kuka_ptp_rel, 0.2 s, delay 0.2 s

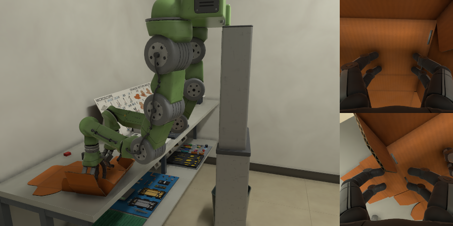R joints -14 -2 15 90 134 129 84, 442 -108 23, 0 0 -100, 45 89 0, 44, tips 19 -30 131, 18 30 131, -18 30 131, -18 -30 131. L joints -20 7 6 88 136 125 67, 461 58 16, 2 0 -100, -1 100 0, 74, tips 18 43 145, 18 -47 145, -18 -43 145, -18 45 145. Torso joints 740. Base. Camera -128 992 596, 25 -94 -25, -97 -25 -2

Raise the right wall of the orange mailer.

R: PTP_REL {A1 6.05, A2 -0.62, A3 -0.36, A4 1.21, A5 2.51, A6 -2.62, A7 0.71}
R: GRIP(44.4)
L: PTP_REL {A1 0.03, A2 -0.13, A3 0.03, A4 0.13, A5 -0.02, A6 0.04, A7 -0.05}
L: GRIP(58.8)
